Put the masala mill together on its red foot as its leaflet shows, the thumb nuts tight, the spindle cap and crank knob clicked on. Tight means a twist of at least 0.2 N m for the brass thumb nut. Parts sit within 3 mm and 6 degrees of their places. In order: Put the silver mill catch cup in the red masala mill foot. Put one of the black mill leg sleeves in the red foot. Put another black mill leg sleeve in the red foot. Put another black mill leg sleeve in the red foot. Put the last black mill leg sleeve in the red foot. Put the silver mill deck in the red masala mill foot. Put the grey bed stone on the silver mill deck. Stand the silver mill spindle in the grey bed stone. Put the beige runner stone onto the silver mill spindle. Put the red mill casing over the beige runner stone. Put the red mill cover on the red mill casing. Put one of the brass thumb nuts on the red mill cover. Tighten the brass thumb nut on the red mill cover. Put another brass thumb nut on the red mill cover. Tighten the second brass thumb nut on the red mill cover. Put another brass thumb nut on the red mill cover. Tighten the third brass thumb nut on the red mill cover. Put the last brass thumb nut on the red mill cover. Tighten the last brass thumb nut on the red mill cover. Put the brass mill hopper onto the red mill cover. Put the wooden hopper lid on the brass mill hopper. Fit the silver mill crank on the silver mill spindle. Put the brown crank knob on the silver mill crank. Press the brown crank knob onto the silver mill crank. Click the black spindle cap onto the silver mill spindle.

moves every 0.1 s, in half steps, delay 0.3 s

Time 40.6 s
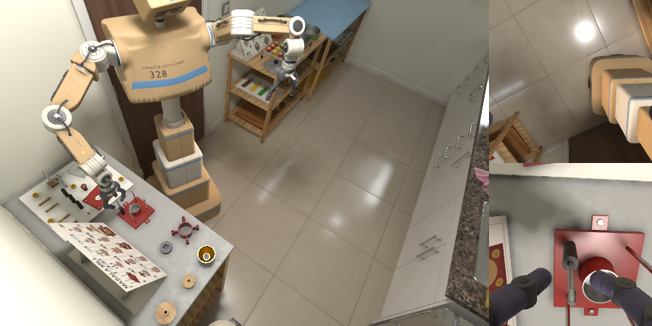C553 R382797402502600501557498582032t500476646i500524646e348690427 L564702503500600500414500449126t500575646i500426647e511628509

R412496510499500501500
R401500513
R394502514
R397502514499500501500
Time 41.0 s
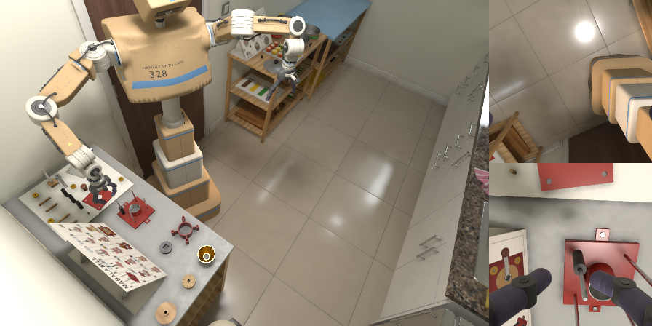C553 R372789402501600501557499582032t500476646i500524646e338684429 L564702503500600500414500449126t500575646i500426647e511628509

R398500513
R405500512
R423500510
R442498509
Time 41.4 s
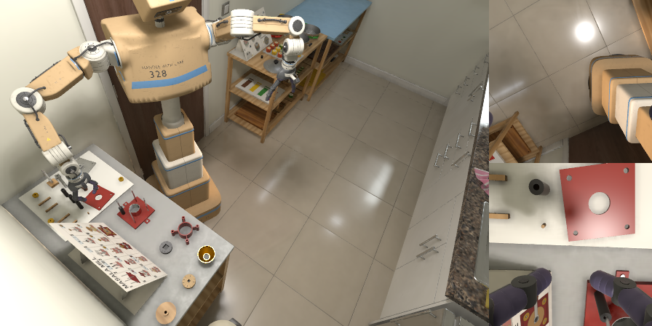C553 R349790405501600500557500582032t500476646i500524646e325681437 L564702503500600500414500449126t500575646i500426647e511628509

R470496507
R490498504
hold
hold
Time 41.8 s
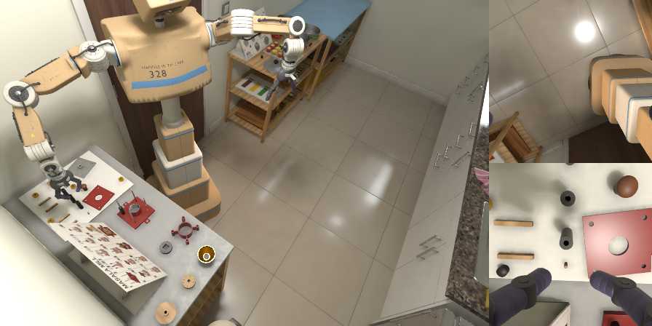C553 R332790406501600500557500582032t500476646i500524646e318680442 L564702503500600500414500449126t500575646i500426647e512628509

hold
R501506504e501518499 L499508504e500512500
R500522503e499540504 L500524506e501528501
R500538503e497558506 L501540504e503542500
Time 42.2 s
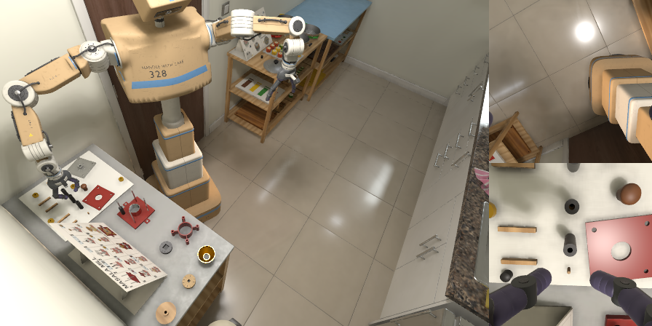C553 R331791406501600500557500582032t500476646i500524646e318680443 L564702503500600500414500449126t500575646i500426647e512628509

R500544503e500562506 L501546504e503546497
R501538501e501556504 L500542503e503542497
R501532504e497552506 L500534503e501538501
R501516504e497536506 L501516504e501524504
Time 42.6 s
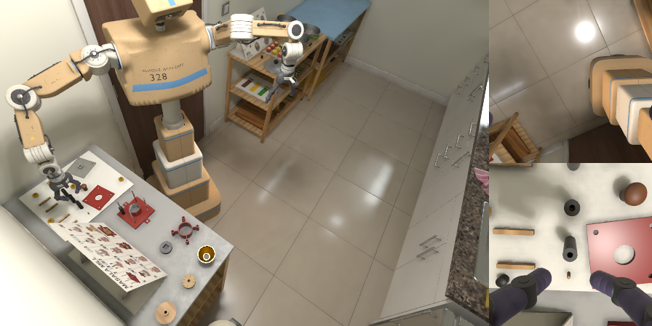C553 R330796407500600500557500582032t500476646i500524646e317687444 L564708503500600500414500449126t500575646i500426647e512634508

Re499518504 L500502506
hold
hold
hold
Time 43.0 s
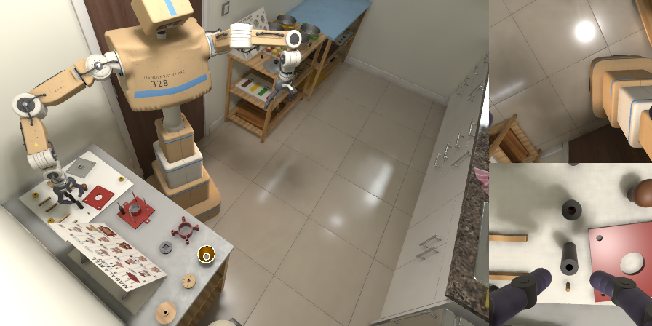C553 R331804406500600500557500582032t500476646i500524646e316697445 L564715503500600500414500450126t500575646i500426647e512641509

R503508500
R503518500500500503500 L501500504
R501526501
R500528503
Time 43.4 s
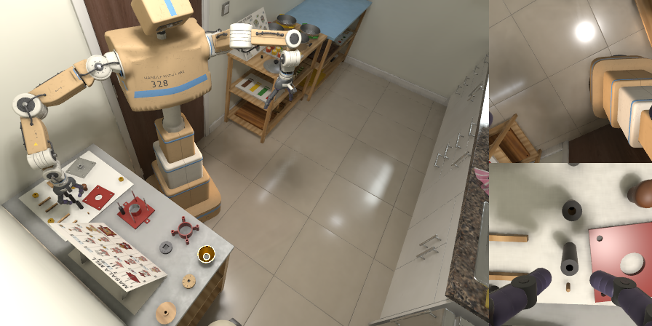C553 R330803406500600500557500582032t500476646i500524646e316697446 L564715503500600500414500450126t500575646i500426647e512641509

R501524504500500500500
R501516504
R500508503
hold
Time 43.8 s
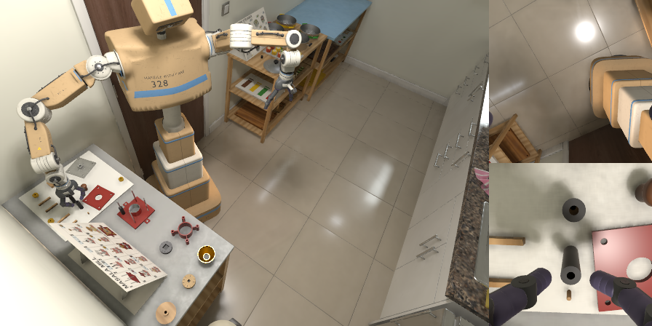C553 R331809406499600500557500582032t500476646i500524646e319702444 L564715503500600500414500449126t500575646i500426647e512641509

hold
hold
Rt500505500i500495500
hold
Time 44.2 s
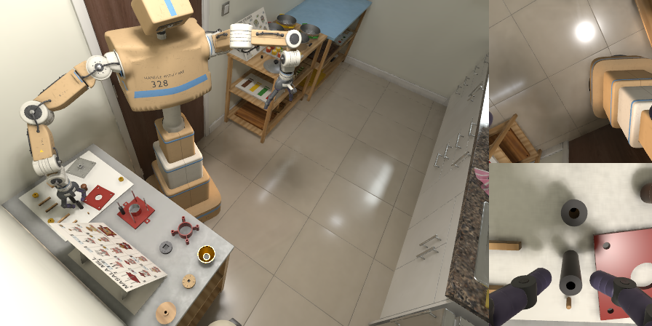C553 R331812406499600500557500582032t500476646i500524646e320704444 L564715503500600500414500449126t500575646i500426647e512641509

Rt500505500
Rt500505500i500495500
Rt500505500i500495500
Rt500505500i500495500
Rt500503500i500495500
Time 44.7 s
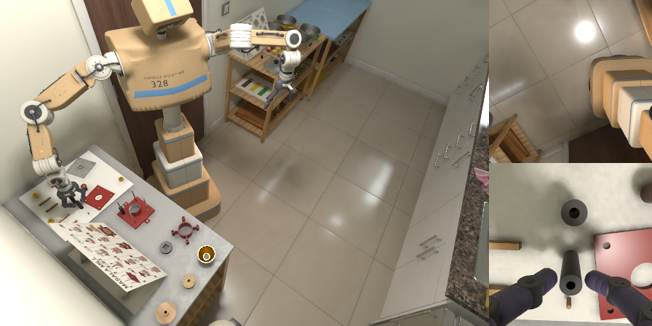C553 R331812406499600500557500582022t500481646i500519646e320704444 L564715503500600500414500449126t500575646i500426647e512641509

Rt500503498i500496498
Rt500506497i500491496
Rt500509496i500487494
hold
hold
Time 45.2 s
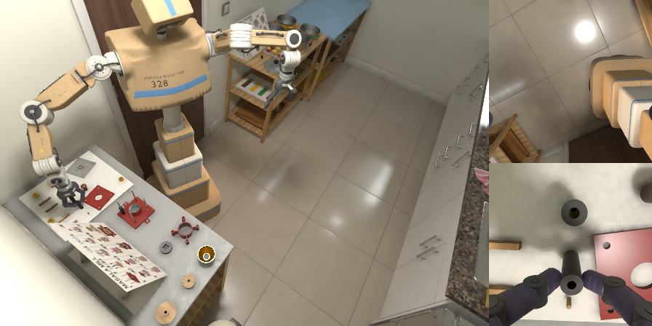C553 R331812406499600500557500582015t500485646i500516647e320704444 L564715503500600500414500449126t500575646i500426647e512641509

R503476503i500488496
R503456506
R507440513
R514432523
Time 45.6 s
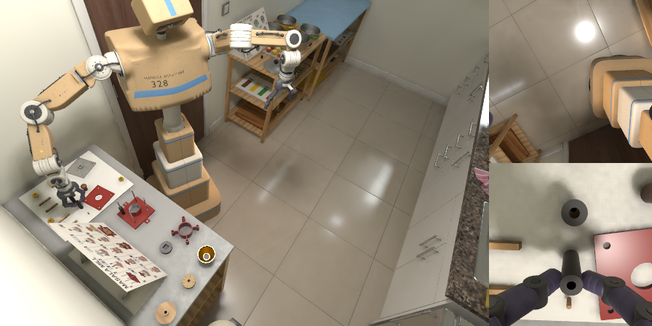C553 R331812406499600500557500582013t500486646i500515646e320704444 L564715503500600500414500449126t500575646i500426647e512641509

R521426533
R525428540
R524442536
R518456527
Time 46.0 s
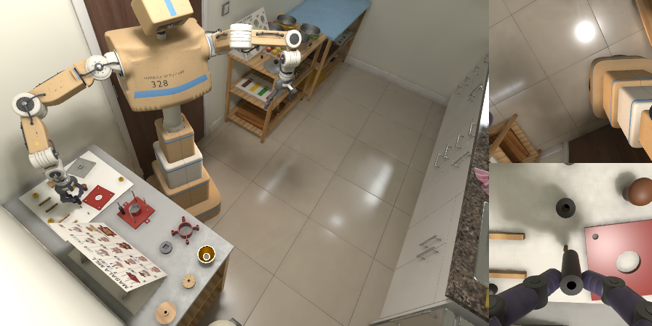C553 R332801408499600500557501582013t500486646i500515646e315696447 L564715503500600500414500449126t500575646i500426647e512641509

R510474516
hold
R501498504
Rt500506498i500492497
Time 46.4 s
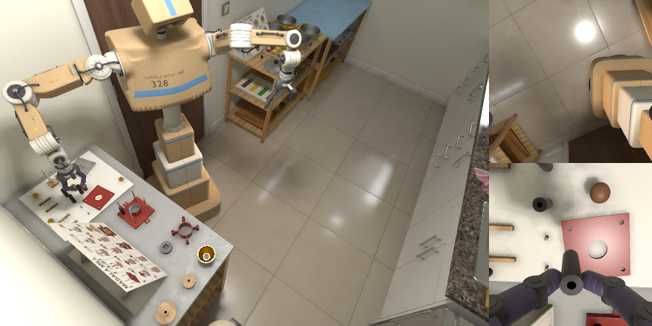C553 R337788415499600499557501582013t500486646i500515646e310688450 L564715503500600500414500449126t500575646i500426647e512641509

Rt500503499i500496499
B504502500
B512506500
Ri500494498 B520509500
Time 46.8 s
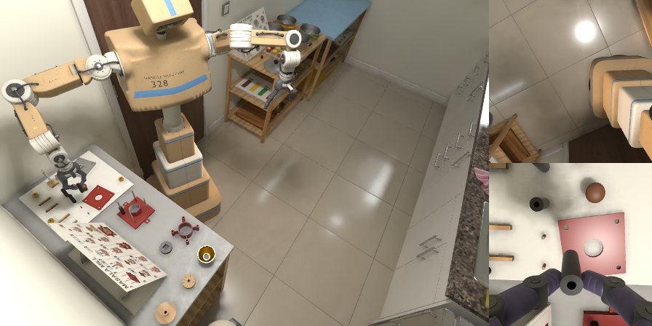C553 R337788415499600500557500582013t500486646i500515646e310687451 L564715503500600500414500450126t500575646i500426647e512641509

B526512500
B532515500
B537518500
B539519500
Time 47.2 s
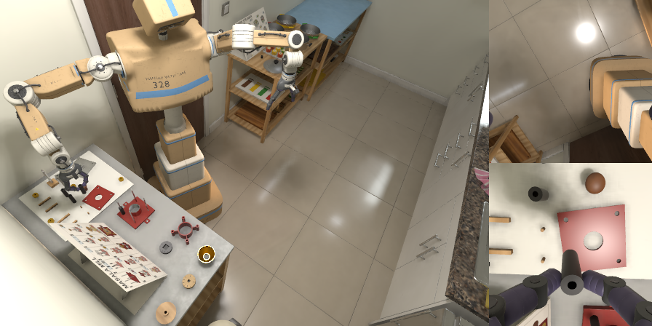C553 R341788413500600500557500582014t500485646i500516647e315687447 L568715501500600500414500450126t500575646i500426647e517641506

B539519500
R499496504 L497496506 B539518500
B535516500
B531515500
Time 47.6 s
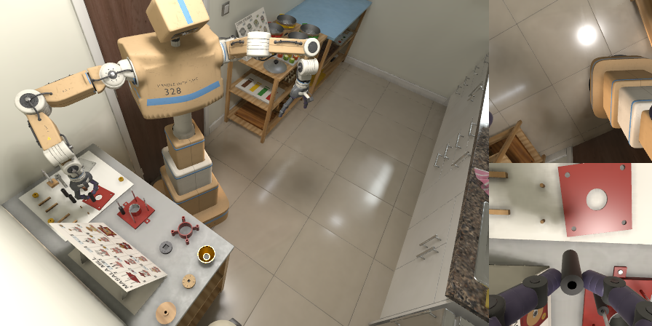C553 R356788403499600500557500582014t500485646i500516647e329687438 L583716491500600500414500450126t500575646i500426647e531641496

B525512500
B517508500
B509504500
hold
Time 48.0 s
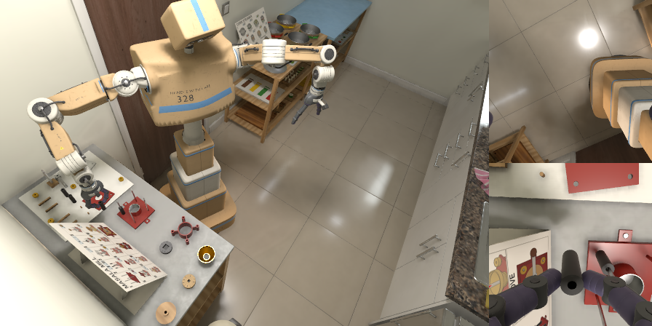C553 R370788393499600500557500582014t500485646i500516647e342687429 L597715481500600500414500450126t500575646i500426647e544641486

hold
hold
hold
hold
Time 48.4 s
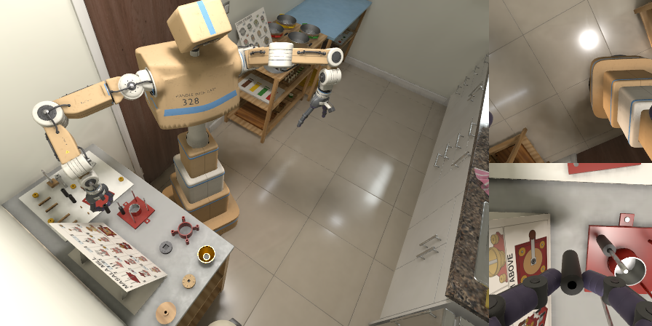C553 R374787390499600500557500582014t500485646i500516647e347687426 L601715478500600500414500449126t500575646i500426647e548641483

hold
hold
hold
hold
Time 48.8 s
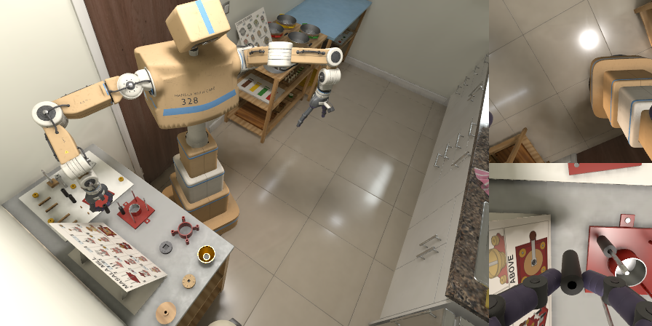C553 R374788390499600500557500582014t500485646i500516647e347687425 L601715478500600500414500450126t500575646i500426647e549641483

R503494506
R511476514
R518458527
R524450538t500504499
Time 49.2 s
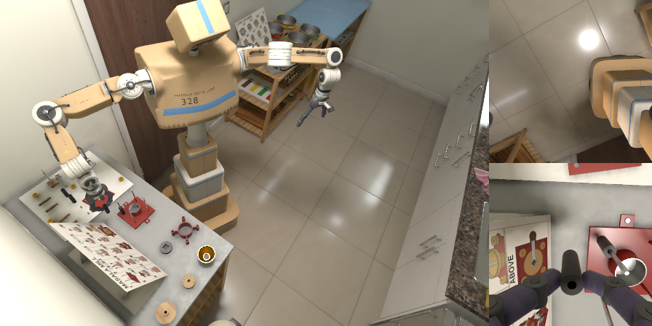C553 R374788390499600500557500582014t500485646i500516647e347687425 L601715478500600500414500450126t500575646i500426647e548641483

R531450546t500505498i500492497
R539464557t500506498i500491496
R546480567i500490496
R551492576501500499500t500507497i500489496
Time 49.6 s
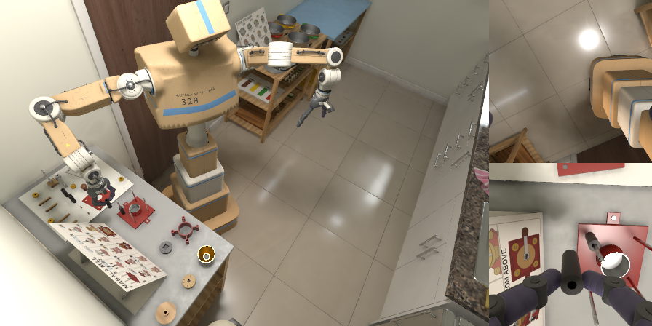C553 R378780395499600500557501582014t500485646i500516647e345683428 L601715478500600500414500450126t500575646i500426647e549641483

R551498576t500508497i500488496
R542504563t500507497i500490496
R532510544t500506498i500491497
R517510523t500505498i500493497
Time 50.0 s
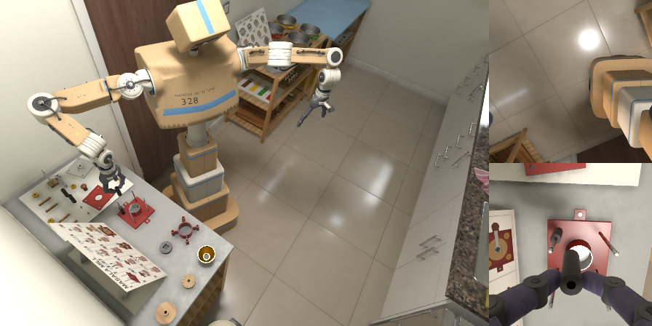C553 R387775409499600499557501582013t500485646i500515646e344682428 L601715478500600500414500450126t500575646i500426647e548641483

R504506510t500503499i500495498
hold
hold
hold
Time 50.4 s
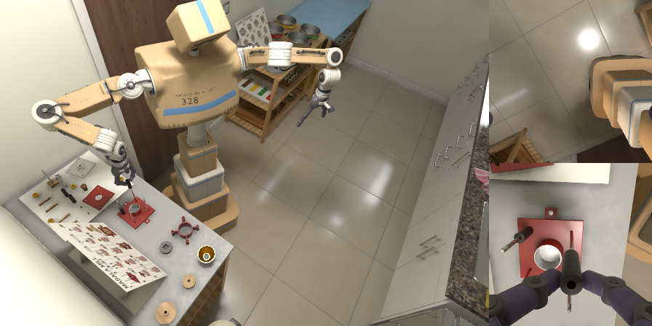C553 R394778418500600500557500582013t500485646i500515646e347687425 L601715478500600500414500450126t500575646i500426647e548641483

R501498501
R501502501
R501506501
R501508501
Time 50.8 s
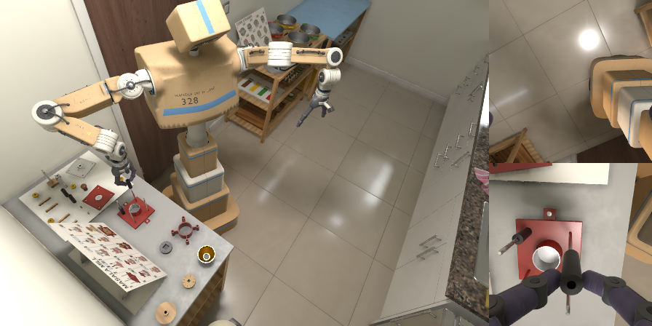C553 R394778419500600500557500582014t500485646i500516646e347687425 L601715478500600500414500450126t500575646i500426647e548641483

R500508503
R499508504
R500504503
hold
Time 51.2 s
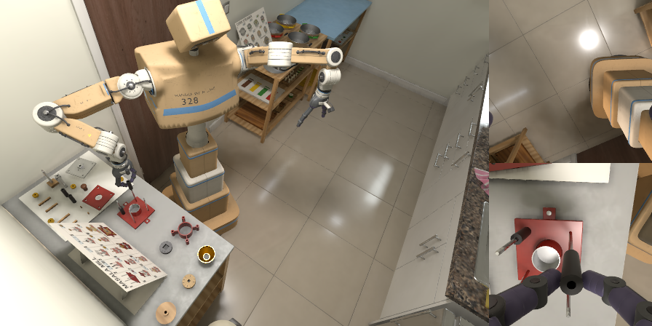C553 R395780418500600500557500582014t500485646i500516646e347688425 L601715478500600500414500450126t500575646i500426647e548641483

R500498503
hold
hold
R501516501
R501538501
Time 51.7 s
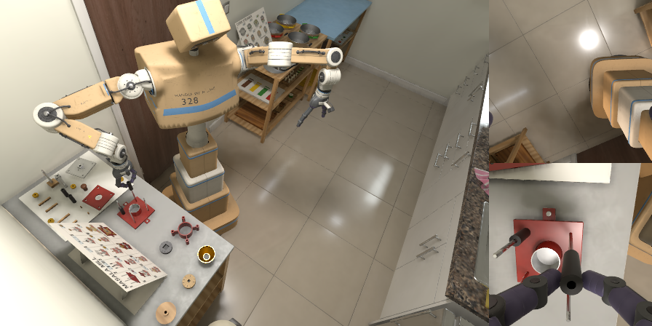C553 R394781418500600500557500582014t500485646i500516646e347688425 L601715478500600500414500450126t500575646i500426647e548641483

R501552504
R500558503t500505498i500493498
R500560503t500506498i500491497
R501558504t500507498i500490497
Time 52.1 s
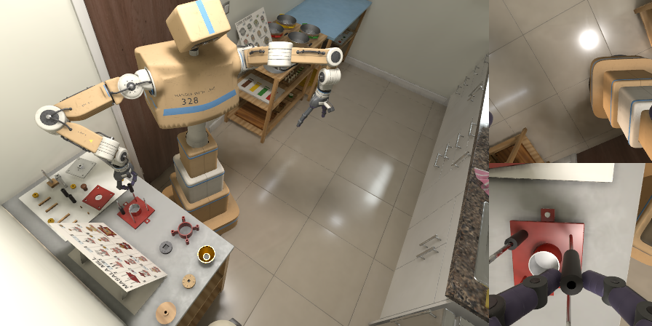C553 R394787418500600500557500582014t500485646i500516646e348691424 L601715478500600500414500450126t500575646i500426647e548641483

R500558506t500508497i500489496
R500558503i500488496
R500548503
R500534503
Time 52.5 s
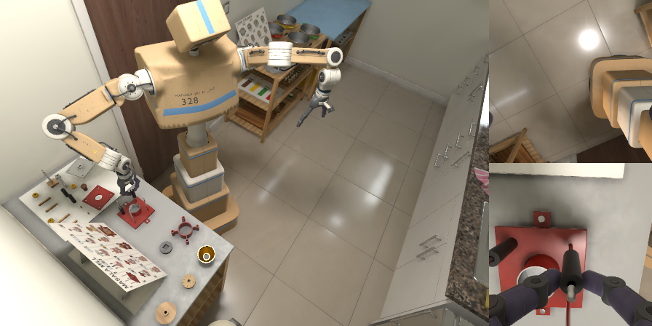C553 R394801418500600501557500582013t500486646i500515646e350698423 L601715478500600500414500450126t500575646i500426647e548641483

R500516503t500508497
hold
Rt500505498i500492497
Rt500503499i500495499
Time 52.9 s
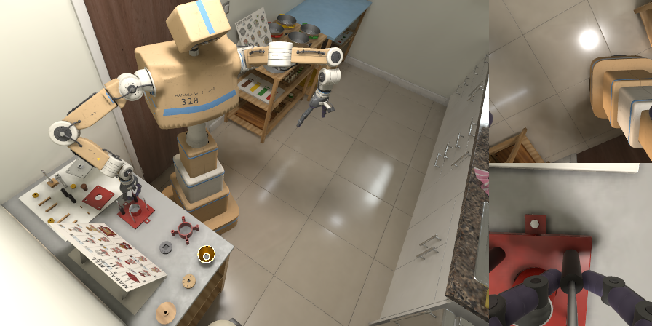C553 R394812418500600500557500582013t500486646i500515646e353704423 L601715478500600500414500450126t500575646i500426647e548641483

R500498503t500502499i500496499
Rt500501500i500498500
Rt500499500i500501500
Rt500497500i500503500
Rt500495500i500505500
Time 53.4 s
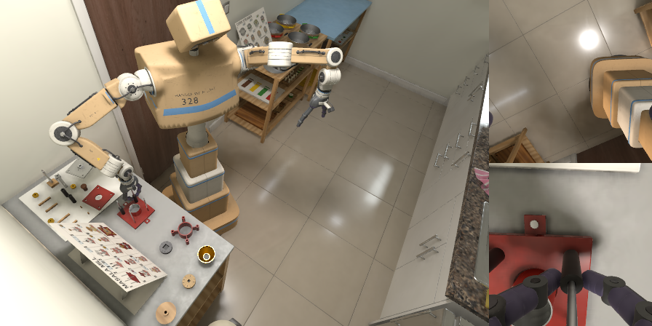C553 R394812418500600500557500582014t500485646i500516647e353705424 L601715478500600500414500450126t500575646i500426647e548641483

Rt500491500i500508500
Rt500493500i500506500
Rt500496500i500503500
hold
hold
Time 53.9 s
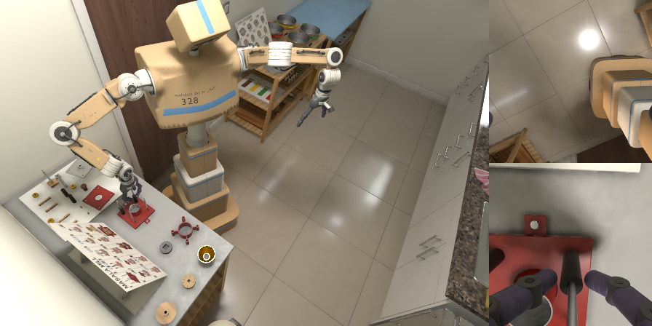C553 R394812418500600500557500582025t500479646i500521647e353705424 L601715478500600500414500450126t500575646i500426647e548641483

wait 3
R501474504
R501448504
R500426503
R499412501
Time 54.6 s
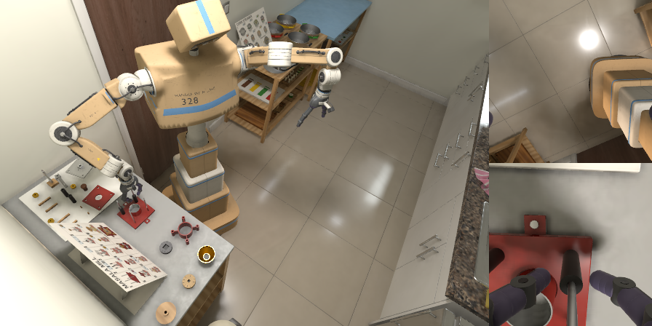C553 R394811418500600500557500582032t500475646i500524647e353705424 L601715478500600500414500450126t500575646i500426647e548641483

R496416501
R489434503
R475460503
R459482501
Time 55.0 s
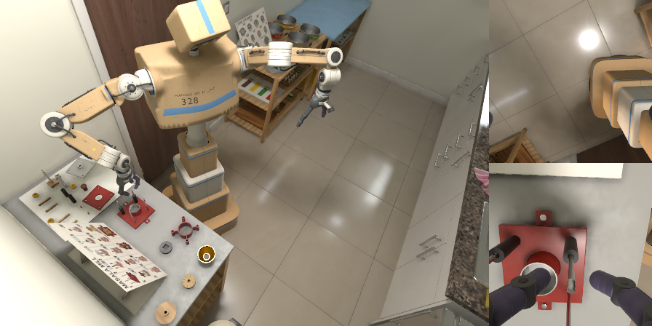C553 R394795418500600500557500582032t500475646i500524647e350696424 L601715478500600500414500450126t500575646i500426647e548641483

R436500498
R418510496
R408516497
R400518497
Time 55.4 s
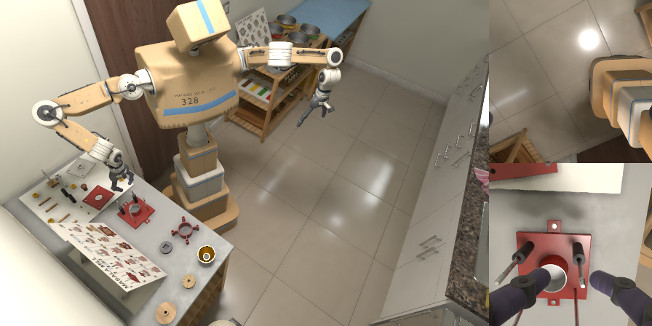C553 R387788418500600500557500582032t500475646i500524647e346687427 L601715478500600500414500450126t500575646i500426647e548641483

R400518497e490474521
R400518497e493484515
R402518497e496492510
R404518499
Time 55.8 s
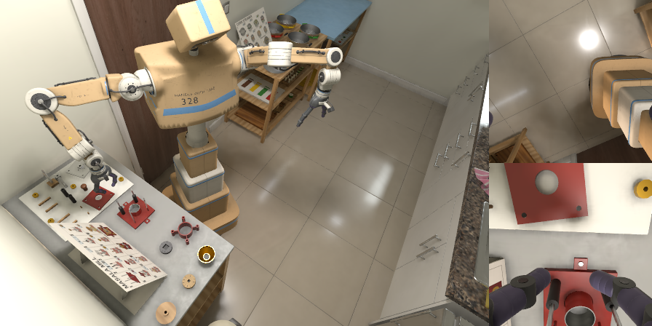C553 R366793417500600501557500582032t500475646i500524647e342676433 L601715478500600500414500450126t500575646i500426647e548641483

R400518497
R402518497
R405518497
R411516497
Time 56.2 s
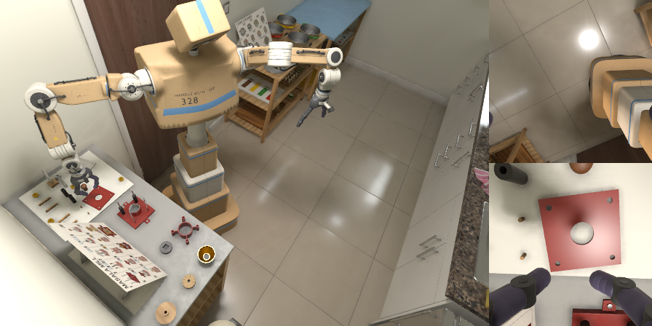C553 R345797416500600501557499582032t500475646i500524647e341674435 L601715478500600500414500450126t500575646i500426647e549641483

R429514499
R452510499
R475504503
R493498504
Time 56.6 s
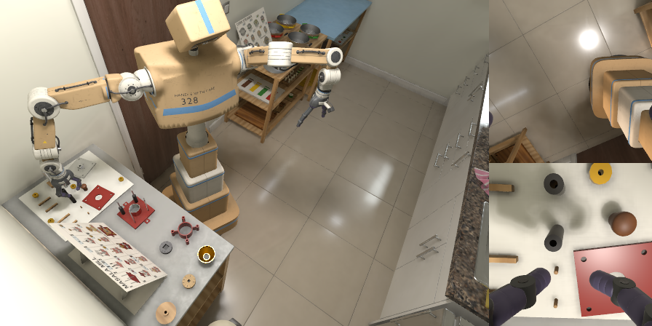C553 R324802414500600501557499582032t500475646i500524647e341679434 L601715478500600500414500450126t500575646i500426647e549641483

hold
hold
hold
hold
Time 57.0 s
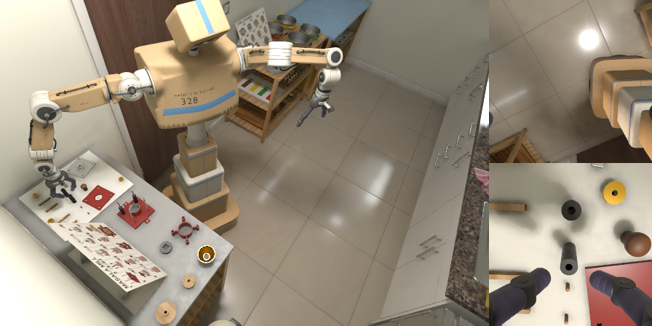C553 R319803414500600500557500582032t500475646i500524647e342683433 L601715478500600500414500450126t500575646i500426647e549641483

R501498501
hold
R501498501
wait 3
R501508501
R501520501
R499526501
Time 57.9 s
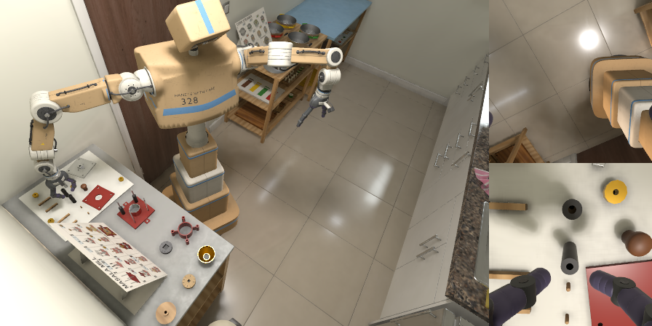C553 R319803414500600500557500582032t500475646i500524647e342683433 L601715478500600500414500450126t500575646i500426647e549641483

R500528503
R501524504
R501516504
hold
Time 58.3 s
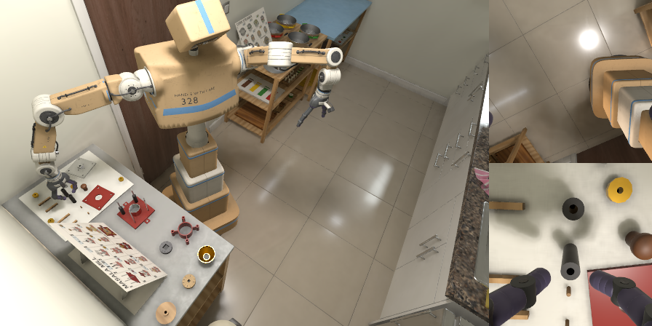C553 R319807414500600500557500582032t500475646i500524647e342687432 L601715478500600500414500450126t500575646i500426647e549641483

R501500501
hold
hold
Rt500506500i500495500
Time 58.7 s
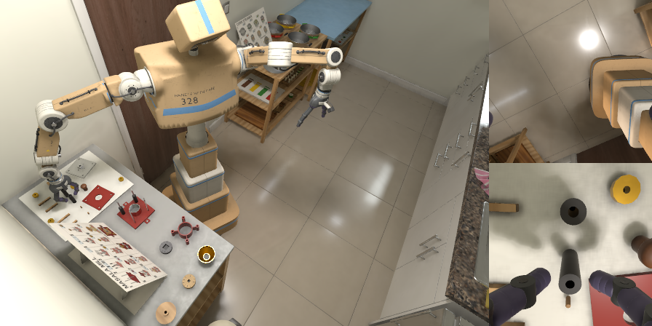C553 R320812414500600500557500582032t500475646i500524647e343692431 L601715478500600500414500450126t500575646i500426647e549641483

hold
Rt500506500i500494500
Rt500506500i500494500
Rt500506500i500494500
Rt500506500i500494500
